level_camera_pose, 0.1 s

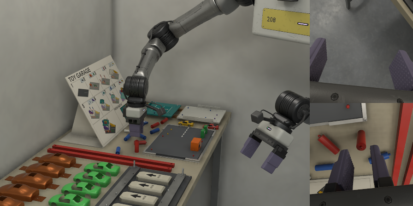R -56 642 1607, 0 100 0, -26 0 -97, 28. L 292 543 1170, -53 82 -21, -36 0 93, 94. Base. Camera 724, 1 31 95, 100 -2 0
R486661652500600500474500403028 L573636543447582479464500593094 B500500500

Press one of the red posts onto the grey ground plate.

R486662652500600500474500403028
